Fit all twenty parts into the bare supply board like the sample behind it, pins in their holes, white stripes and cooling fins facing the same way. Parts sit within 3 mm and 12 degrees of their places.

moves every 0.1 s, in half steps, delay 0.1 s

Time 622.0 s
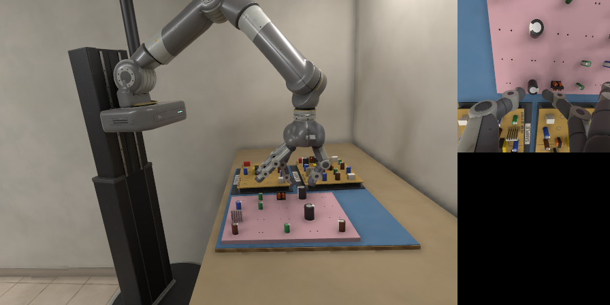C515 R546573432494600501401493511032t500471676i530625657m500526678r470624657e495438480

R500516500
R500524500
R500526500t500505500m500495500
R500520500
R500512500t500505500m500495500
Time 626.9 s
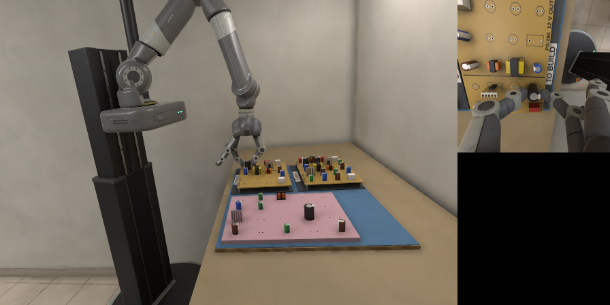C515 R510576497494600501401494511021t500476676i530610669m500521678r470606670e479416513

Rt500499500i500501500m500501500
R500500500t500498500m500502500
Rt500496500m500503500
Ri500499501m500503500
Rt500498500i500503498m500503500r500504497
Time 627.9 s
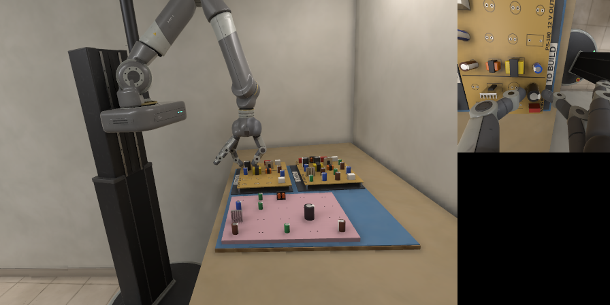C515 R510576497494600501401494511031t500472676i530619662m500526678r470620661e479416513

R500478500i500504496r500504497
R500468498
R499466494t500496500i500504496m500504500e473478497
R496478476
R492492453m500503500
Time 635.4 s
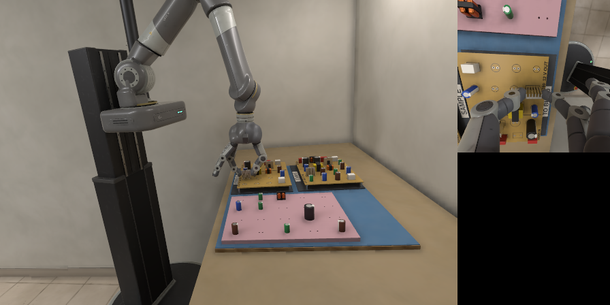C515 R507576472493600501401493511027t500474676i530605671m500523678r470605671e481417497

R500506500t500501500m500499500
Rt500499500m500501500
R500500498t500498500m500502500
Rt500496500m500503500
Rm500503500
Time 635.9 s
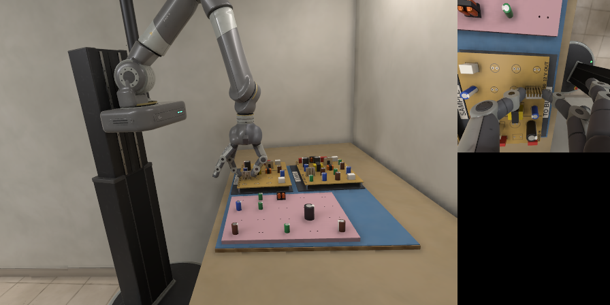C515 R507577472493600501401493511029t500473676i530605671m500525678r470605671e482418497

Rt500498500i500505497r500505497
Ri500511493r500512493
Ri500512492m500501500r500513491
Ri500511493r500512491
R500498500i500508494r500505496
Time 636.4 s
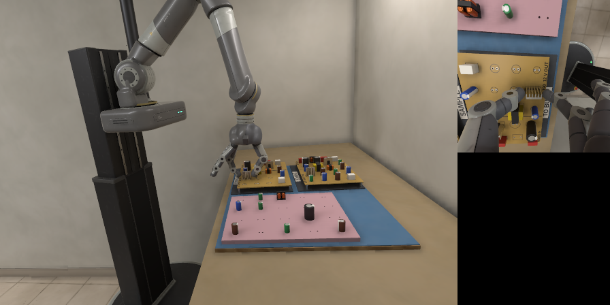C515 R507577472493600501401493511035t500470676i530614665m500528678r470617664e482418497

R500490500i500506495r500508493
R500478500i500504496r500505496
R500468500
R499466496t500504500m500495500r500501499
R495478481500494500500t500505500i500501499m500494500
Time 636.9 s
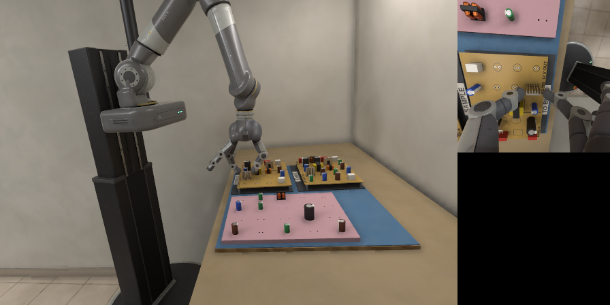C515 R507573472494600501401494511035t500470676i530624658m500528678r470624658e479415498

R493492459500488500500t500502500m500498500
R489500427500480498500t500504499i500498502m500495498r500500499
R485502403500472498500t500502500i500501500m500498500r500502498e491504424
R483500389502468498500t500503499i500499501m500495499r500501499e487506413
R482500381501468496500t500503499i500493506m500495499r500499500e483508416
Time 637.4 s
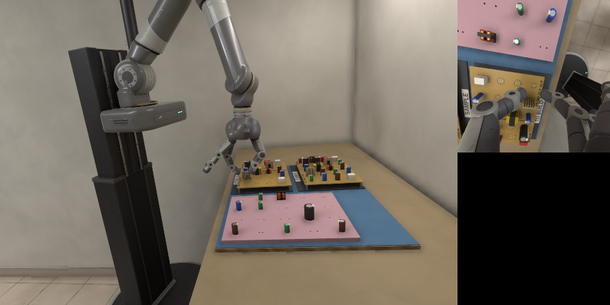C515 R505570457494600500400494496024t500475675i530624657m500522677r470621661e476413488

R482500381499468496500t500500501i500501500m500501500r500505496e482510418
R482500383500468498500t500499501m500503501r500505496e478512419
R482500383500468498500t500499501r500503497e474516421
R480500384499466496500r500503497e473520424
R482498383501468496500
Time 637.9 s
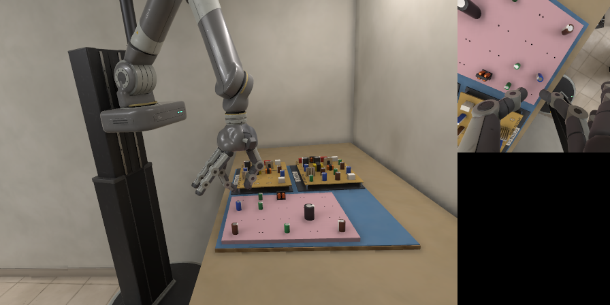C515 R500571424497600499406497465023t500475676i530624657m500522678r470622659e471417465

R482500385502468498500
R484500397500472498500
R488500417500478498500r500501499
R491506449500484498500
R496512474500492498500
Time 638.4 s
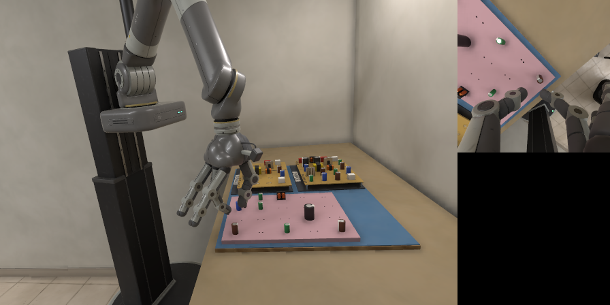C515 R495571396499600500420500440024t500475676i530625657m500522678r470624657e464423447

R501512492
R500508498
hold
hold
R500500502
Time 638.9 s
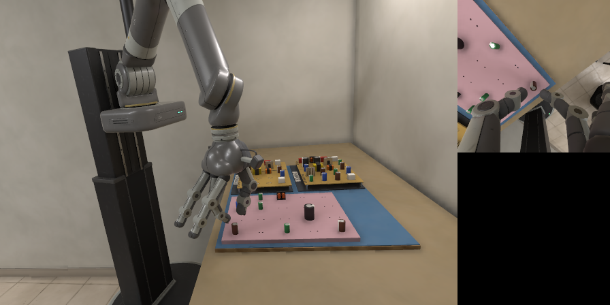C515 R495573392500600500422500437024t500475676i530625657m500522678r470625657e463426444

hold
hold
hold
R500510500
R500522500
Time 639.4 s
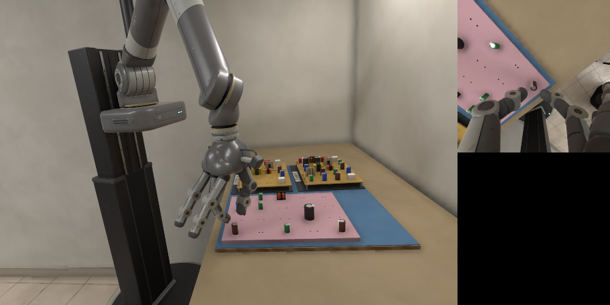C515 R495573392500600500422500437024t500475676i530625657m500522678r470625657e463426444

R500532500
R500536500t500505500m500496500
R500528500m500495500
R500518500t500505500m500495500
R500508500t500501500m500499500
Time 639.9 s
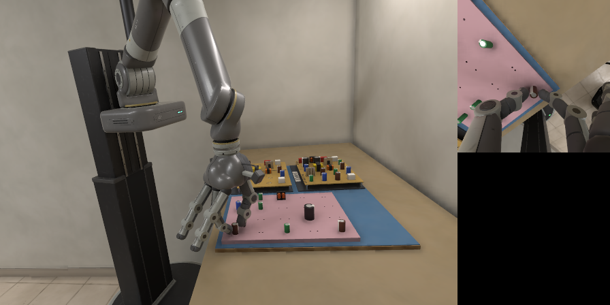C515 R495581392500600500422500437016t500479676i530625657m500518678r470625657e466431441

R500504500t500504499i500497503m500495498r500497503
Rt500505499i500493506m500494498r500493506
Ri500493506r500493506
Ri500492506r500492506
Ri500492506m500494498r500492506
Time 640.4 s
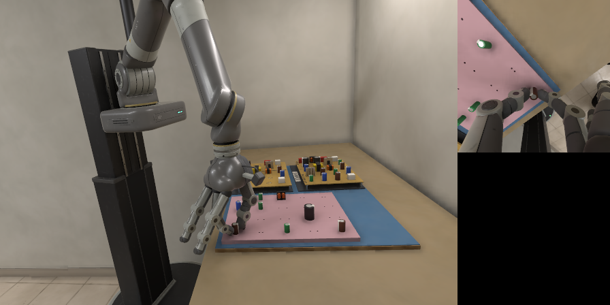C515 R495582392500600500422500437012t500482676i530617663m500517678r470617663e466432441

R500498500i500492506r500492506
R500490500i500492505r500492505
R500476502
R501458508i500496502
R505450517i500498501r500498501
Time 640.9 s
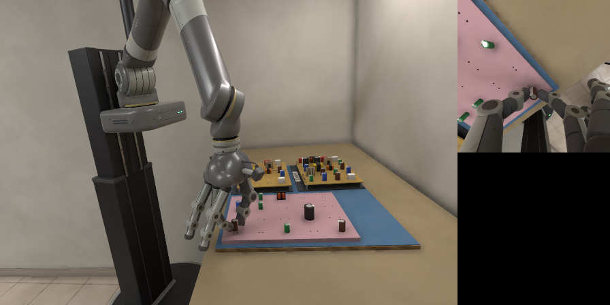C515 R495578392500600500422500437012t500482676i530607670m500517678r470607670e465430442

R512464545e495466531
R521486574e506472537
R529498597e519476550
R533498610e522476557
R534498616
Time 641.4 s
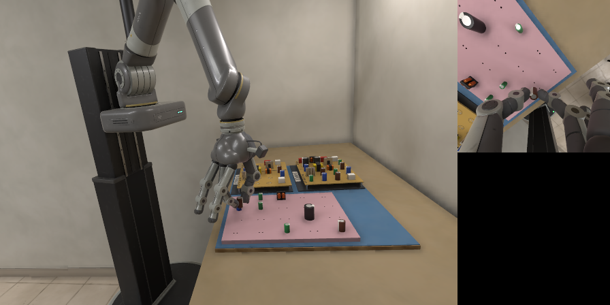C515 R500572410500600500422500437012t500482676i530606670m500517678r470606670e466421452

R532500616
R532500616
R534500616
R534500616
R532500614
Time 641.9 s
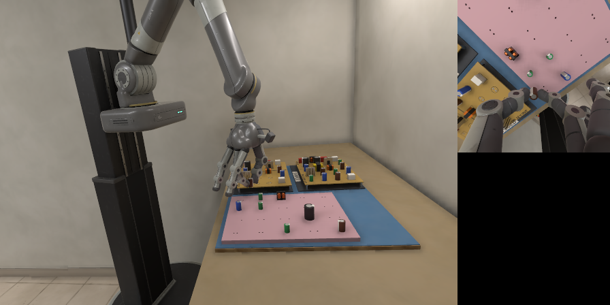C515 R509572443500600500422500438012t500482676i530606670m500517678r470606671e472416470

R531500610
R530500604
R524500581
R515502554
R508510525
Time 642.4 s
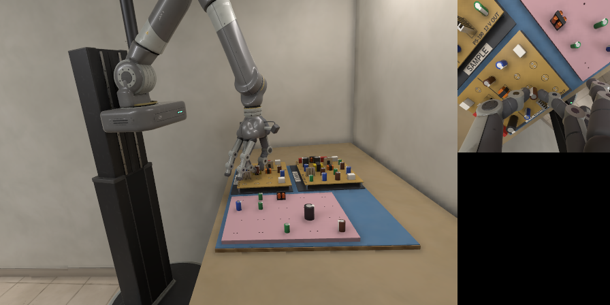C515 R517572469500600500422500438012t500482676i530606670m500517678r470606671e477414488

R503518508502500500500
R500518500
R500514500
R500506500
hold
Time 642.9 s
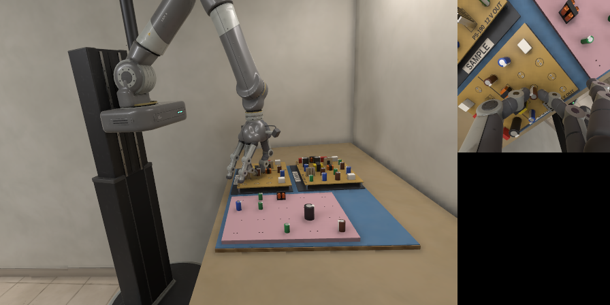C515 R518576471500600501422500438012t500482676i530606670m500517678r470606671e480417489

hold
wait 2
R500504500
R498506500
R498508500
R500508500
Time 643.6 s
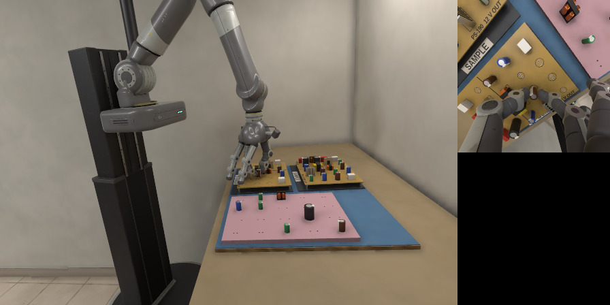C515 R517577471500600500422500437012t500482676i530606670m500517678r470606671e481417489

hold
hold
hold
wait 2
R500504500
R498506500t500503499m500496499
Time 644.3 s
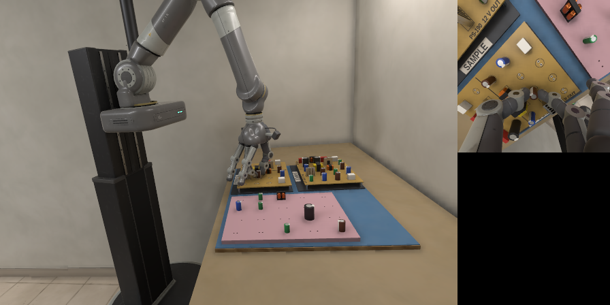C515 R518578471500600501422500437012t500482676i530606670m500517678r470606671e481418489

R500506498t500501500m500499500
Rt500499500m500501500
R500500500t500498500m500502500
Rt500496500m500503500
Rm500503500
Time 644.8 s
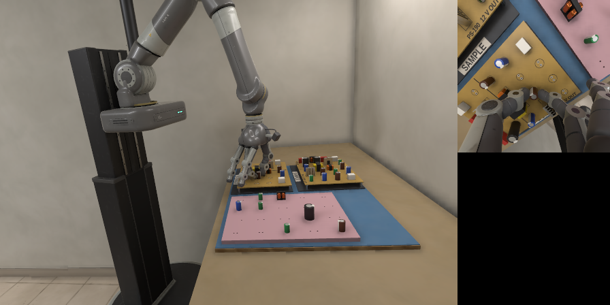C515 R517579471500600501422500437015t500480676i530606670m500518678r470606671e482419488

Rt500497500i500504497m500502500r500504497
Ri500511493r500511493
Ri500514490r500513491
Ri500512491r500511492
R500498500i500508494r500509493
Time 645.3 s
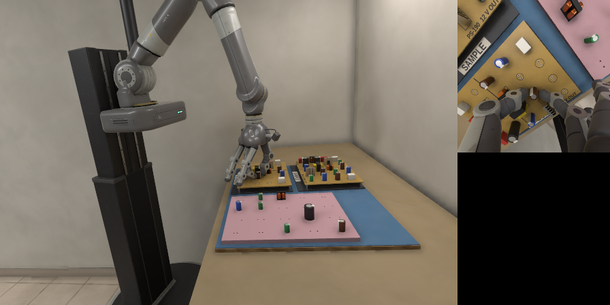C515 R517579471500600501422500437021t500477676i530615664m500521678r470615665e482419488

R500488500i500505496e491492497
R500478500i500503498r500504497e484484501
R500470500e479480506
R498468498
R499478492500504500500
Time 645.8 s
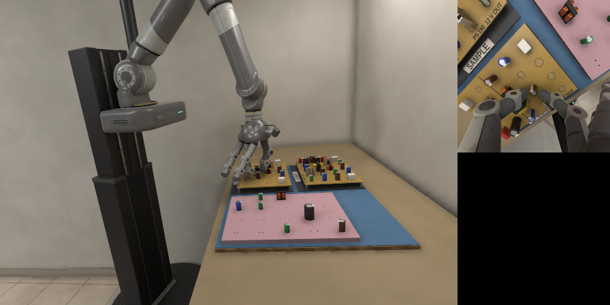C515 R517575471500600500422501438021t500477676i530625657m500521678r470625657e479416489

R499492482500512500500
R498500454500530500500
R495500424500546500500
R493500400500562500500
R493500388500570500500
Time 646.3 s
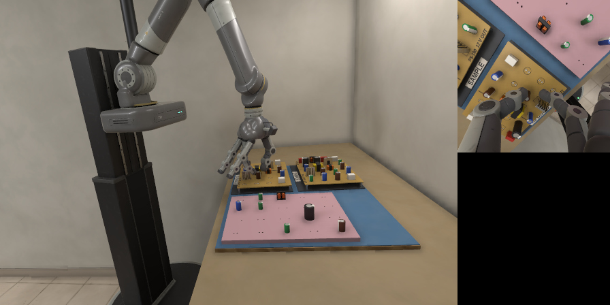C515 R517572462500600500410501456021t500477676i530625657m500521678r470625657e477415486

R494500393500564502500
R495500410500554500500
R494504442498536500500
R497504472498518500500
R499506492
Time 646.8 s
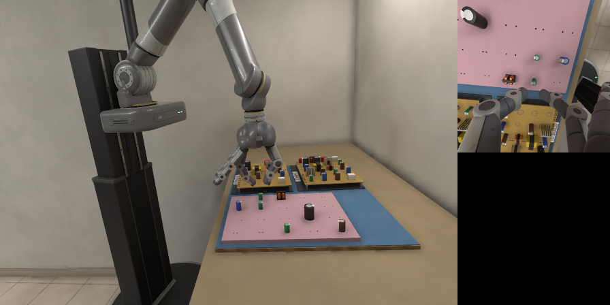C515 R515572436500600501400500508021t500477676i530625657m500521678r470625657e480420478

hold
R500502500
R500500500500500500500
hold
hold
R500512500
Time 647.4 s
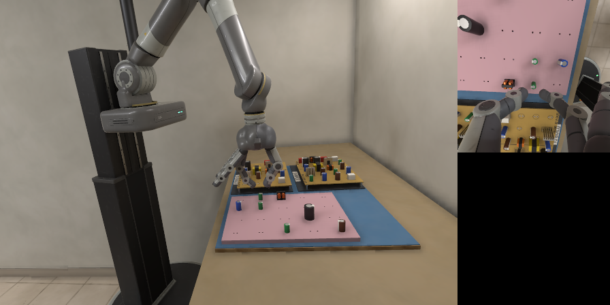C515 R515573435500600500401500511021t500477676i530625657m500521678r470625657e481421477

R500524500
R500532500e511518480
R500534500t500505500m500496500
R500528500t500506500m500495500
R500520500t500506500m500495500
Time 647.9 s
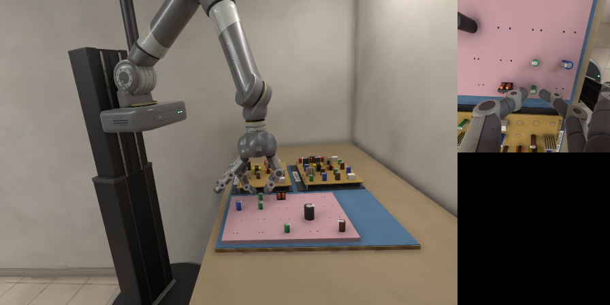C515 R515579435500600500401500511020t500477676i530625657m500520678r470625657e484425474

R500510502t500502500m500498500
Rt500504498i500499501m500495498r500499501
R500502500t500504498i500495504m500494498r500495504
Ri500493506r500493506
Ri500494505r500494505
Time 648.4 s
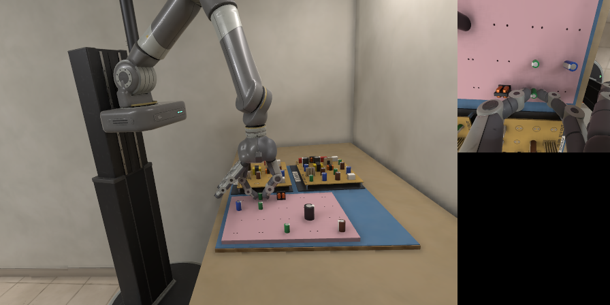C515 R515582435500600500401500511010t500483676i530623659m500516678r470623659e485427473

Ri500493505r500493505
R498498500
R500488500i500495503r500495503
R500476502500496500500i500494504m500494498r500494504
R497460507500482500500t500503499i500494504r500494504
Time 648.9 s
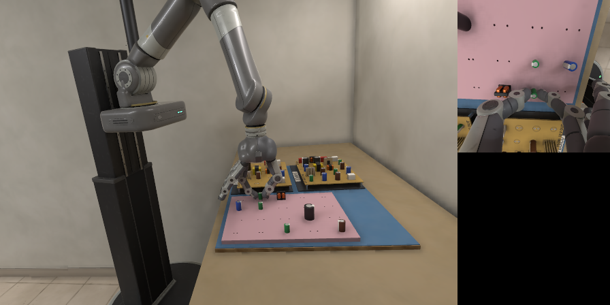C515 R515581435500600500401500511009t500483675i530613666m500516678r470613666e484426473

R494450511500464500500i500495503r500495503
R493464515500438500500
R490486522500416500500
R488498526500406500500
R489500528500402500500i500499501r500499501
